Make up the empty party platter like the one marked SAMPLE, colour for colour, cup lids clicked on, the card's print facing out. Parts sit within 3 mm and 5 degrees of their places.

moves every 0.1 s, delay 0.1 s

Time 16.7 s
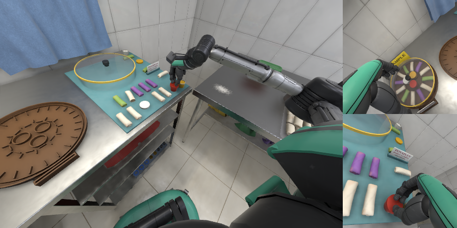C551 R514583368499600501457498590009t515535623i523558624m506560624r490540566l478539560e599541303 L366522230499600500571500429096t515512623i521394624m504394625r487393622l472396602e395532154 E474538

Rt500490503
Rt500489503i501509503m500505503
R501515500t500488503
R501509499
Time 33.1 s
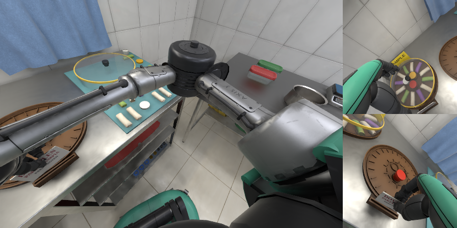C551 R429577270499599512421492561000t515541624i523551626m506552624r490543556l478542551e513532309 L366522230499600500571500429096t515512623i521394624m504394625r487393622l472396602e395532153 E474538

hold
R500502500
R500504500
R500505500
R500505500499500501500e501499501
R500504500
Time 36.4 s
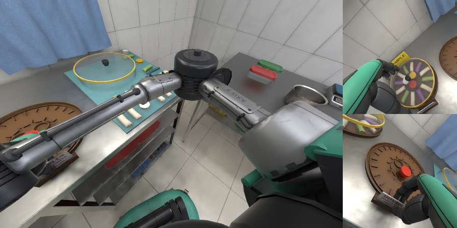C552 R429584271493600504422492562012t515533624i523560625m505560625r490542559l478541553e517537311 L366521230499600500571500429096t515512623i521394624m504394625r487393622l472396602e395532153 E474538

Rr500500503l500500503
Rr500500502l500500502
Rr500500502l500500502
hold
Rr500500502
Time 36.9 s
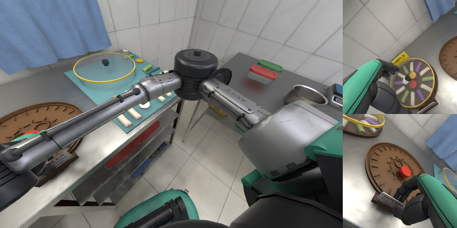C552 R429584271493600504422492562014t515533624i523561626m506561625r490541565l478540559e517537311 L366521230499600500571500429096t515512623i521394624m504394625r487393622l472396602e395532153 E474538

R500494500
R500485500
R502478502
R506477506
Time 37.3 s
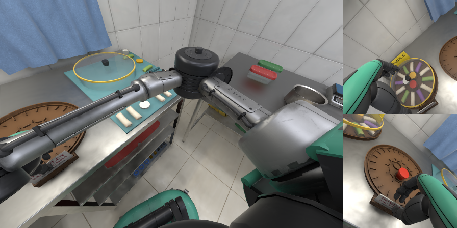C552 R429580271493600504422492562014t515533624i523561626m506561625r490541566l478540559e517536311 L366521230499600500571500429096t515512623i521394624m504394625r487393622l472396602e395532153 E474538

R512484515t500494500i500506499m500506500
R520494526t500488500i500511499m500511500e529495513
R528502536500502499500t500484500i500516500m500516500e541498516
R535505544499503498500t500486500i500513500m500513500e551502516
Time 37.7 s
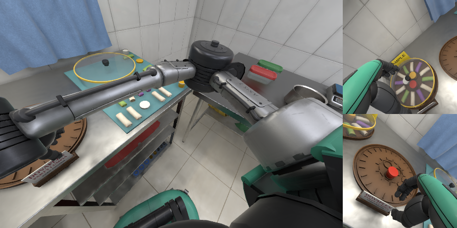C552 R436575279493600504422492562030t515525624i523569625m507570625r490541566l478540559e524533314 L366522230500600500571500429096t515512623i521394624m504394625r487393622l472396602e395532153 E474538

R538506549499503498500e557504513
R539506551499503498500i500503500e559503508
R539505551499503498500e558501503
R539504551499503498500e556500498
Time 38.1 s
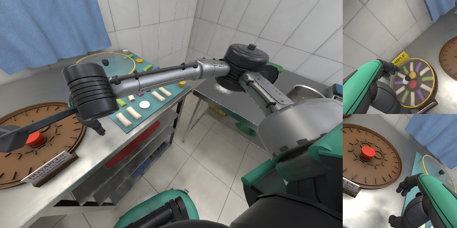C552 R452577300496600503425495566051t514514624i523580625m507580625r490541566l478540559e548534320 L366521230500600500571500429096t515512623i521394624m504394625r487393622l472396602e395532153 E474538

R539504551499503498500e552500493
R539503551499503498500e549500490
R537503548499503498500e542500489
R533503543499503499500e534500488
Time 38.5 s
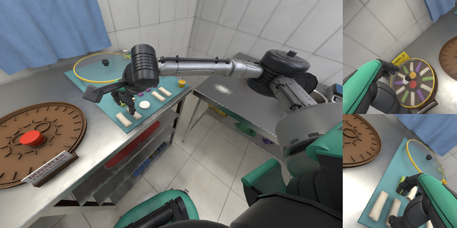C552 R470579322499600502428498569052t514513624i523580625m507580625r490541566l478540559e571534317 L366521230499600500571500429096t515512623i521394624m504394625r487393622l472396602e395532153 E474538

R526502536500502499500e526499490
R519501525
R512501514
R505499506
